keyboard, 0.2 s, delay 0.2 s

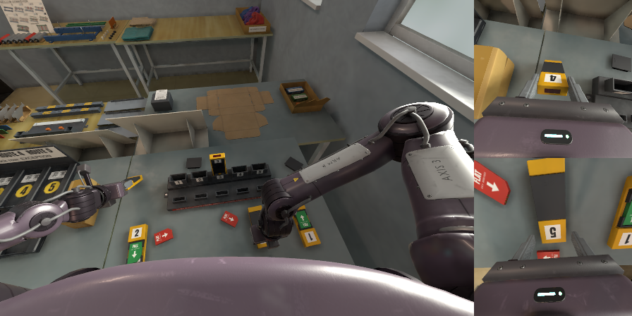R 100 652 121, 0 100 0, 98 0 21, 74. L -438 577 290, -16 74 65, 97 0 24, 57. Base. Head 0 54. Camera 1552, 0 81 59, 100 0 0

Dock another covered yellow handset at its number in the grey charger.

L> d7 r11 w4 x9
